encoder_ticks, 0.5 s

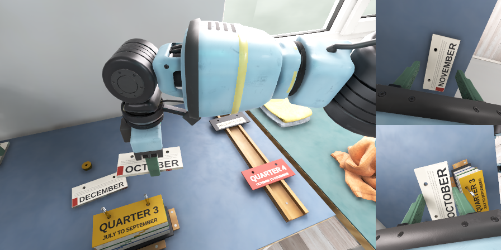R joints 132 1 -94 87 101 -87 -14, 458 73 907, 0 0 -100, -99 -16 0, 56. L joints 116 63 -92 56 92 -83 12, 548 607 801, -1 0 -100, -33 94 0, 75. Torso joints 336. Base. Head 0 44. Camera 219 0 1240, 72 0 -69, 0 -100 0
3552,2064,983,3043,3192,1057,1891,56,3368,2768,1000,2681,3092,1106,2180,75,336,0,0,2048,2047,2549

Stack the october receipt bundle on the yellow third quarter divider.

3582,2002,1006,3176,3214,1072,1980,49,3379,2772,1000,2687,3091,1099,2183,75,330,0,0,2048,2047,2549
